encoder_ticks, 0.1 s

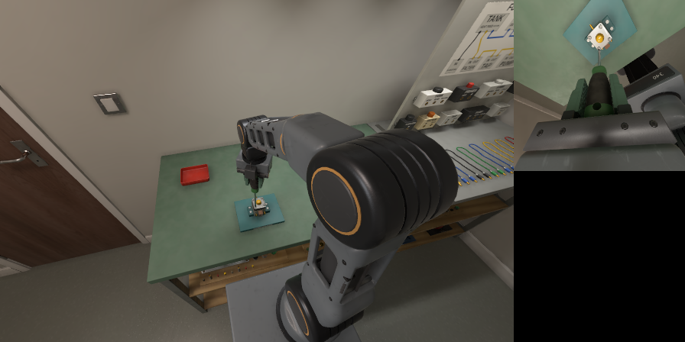R joints -8 2 119 0 60 38, 410 47 236, -1 0 -100, -51 -86 0, 31. Torso joints 567. Base. Head -15 47. Camera 17 146 714, 66 -18 -73, -26 -97 0
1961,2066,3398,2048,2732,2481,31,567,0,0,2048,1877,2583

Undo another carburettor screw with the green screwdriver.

1962,2068,3397,2050,2732,2814,23,567,0,0,2048,1877,2583
